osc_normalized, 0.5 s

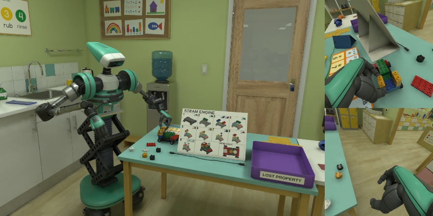R 457 -309 153, 17 38 -91, 90 -43 -1, 27, tips 15 18 124, 15 76 125, 6 44 74, -10 40 66, -22 39 59. L 484 174 90, 11 -44 -89, -97 -25 0, 15, tips 15 -26 124, 15 -67 125, 7 -45 62, -10 -43 56, -22 -42 51. Base. Camera 1620 -1143 655, -64 73 -23, 75 66 1

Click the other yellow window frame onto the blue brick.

[0.000, 0.000, 0.000, 0.000, 0.000, 0.000, 0.43, 0.000, 0.000, 0.000, 0.000, 0.000, 0.000, 0.000, 0.000, 0.000, 0.000, 0.000, 0.000, 0.000, 0.000, 0.000, -0.003, 0.005, -0.056, 0.000, 0.000, 0.000, 0.99, 0.000, 0.000, 0.000, 0.000, 0.000, 0.000, 0.000, 0.000, 0.000, 0.000, 0.000, 0.000, 0.000, 0.000, 0.000, 0.000, 0.000, 0.000]
